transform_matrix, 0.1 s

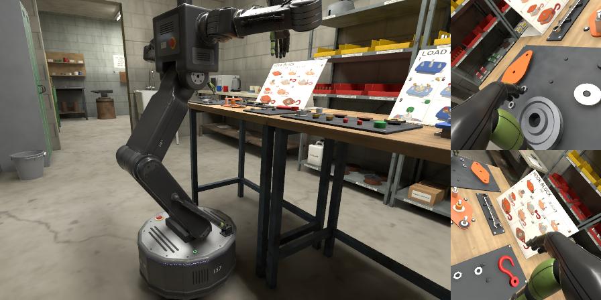R 357 -230 1126, 0 0 -100, 89 45 0, 96, tips 15 -12 123, 21 106 124, 4 106 125, -13 107 122, -28 104 102. L 462 479 920, 2 -3 -100, -82 57 -4, 96, tips 15 17 121, 21 -111 122, 4 -111 123, -13 -112 119, -27 -104 102. Base. Camera -593 -1010 996, 62 74 -26, 77 -64 1
right matrix: -0.446 0.895 0.004 0.357 0.895 0.446 -0.003 -0.230 -0.005 0.002 -1.000 1.126; gripper: 0.096; thumb: 0.015 -0.012 0.123; index: 0.021 0.106 0.124; middle: 0.004 0.106 0.125; ring: -0.013 0.107 0.122; little: -0.028 0.104 0.102
left matrix: -0.572 -0.820 0.022 0.462 -0.820 0.571 -0.034 0.479 0.016 -0.038 -0.999 0.920; gripper: 0.096; thumb: 0.015 0.017 0.121; index: 0.021 -0.111 0.122; middle: 0.004 -0.111 0.123; ring: -0.013 -0.112 0.119; little: -0.027 -0.104 0.102
base: 0.000 0.000 0.000

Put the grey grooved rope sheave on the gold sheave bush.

right matrix: -0.446 0.895 0.005 0.356 0.895 0.446 -0.003 -0.230 -0.004 0.003 -1.000 1.126
left matrix: -0.571 -0.821 0.024 0.462 -0.821 0.570 -0.030 0.478 0.012 -0.037 -0.999 0.914; index: 0.021 -0.111 0.121; middle: 0.004 -0.112 0.123; ring: -0.013 -0.113 0.118; little: -0.027 -0.107 0.100
